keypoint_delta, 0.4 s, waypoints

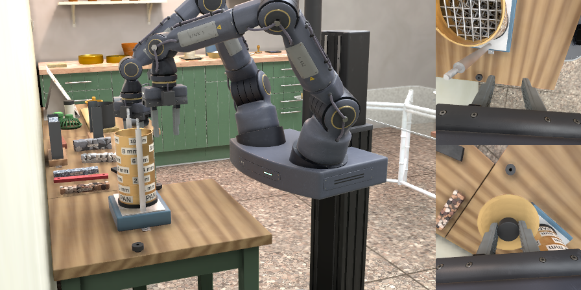R -268 398 1593, -1 100 0, 89 0 -45, 33. L -144 319 1366, 0 100 0, 93 0 36, 43. Base. Camera 589, -1 25 97, 100 2 0

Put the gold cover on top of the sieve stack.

R571392447508501491493501510 L476596400493500516511500484 B500500500
